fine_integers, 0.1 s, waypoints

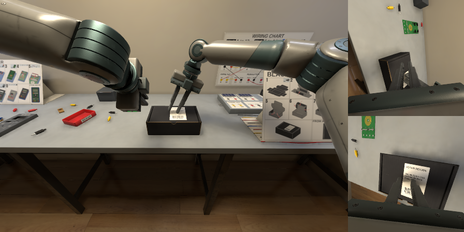R 630 0 95, 0 38 -93, 0 -93 -38, 30. L 546 112 178, 77 0 -64, 64 0 77, 13. Base. Head 0 32. Camera 144 1 362, 85 0 -53, 0 -100 0
63009,30,9497,-27555,-23,-63,2954,54649,11236,17784,17009,17029,7882,1301,0,0,0,5,5573

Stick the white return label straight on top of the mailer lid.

60009,28,11497,-27554,-20,1,2978,54636,11250,17797,17055,17060,7923,1301,23,33,2,54,5578
